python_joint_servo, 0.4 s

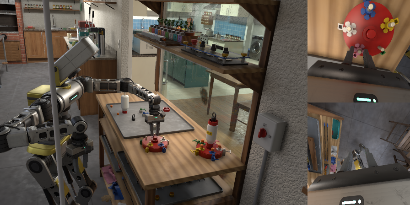R joints 100 93 -96 130 -88 94 -113, 297 -362 101, 0 0 -100, -50 -87 0, 37. L joints 88 29 -92 73 -88 77 -16, 558 135 57, 8 -15 -99, -86 -51 0, 28. Torso joints 418. Base. Camera 736 -1314 796, -13 93 -35, 99 15 5
right.servo_j([1.747, 1.615, -1.670, 2.267, -1.527, 1.635, -1.965])
right.gripper.move(0.037)
left.servo_j([1.528, 0.510, -1.597, 1.273, -1.543, 1.350, -0.279])
left.gripper.move(0.028)
torso.move(0.418)
base.move(0.000, 0.000, 0.000)

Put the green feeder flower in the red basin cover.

right.servo_j([1.742, 1.617, -1.675, 2.268, -1.534, 1.627, -1.967])
left.servo_j([1.587, 0.772, -1.608, 1.451, -1.577, 1.369, -0.177])
left.gripper.move(0.031)
torso.move(0.421)
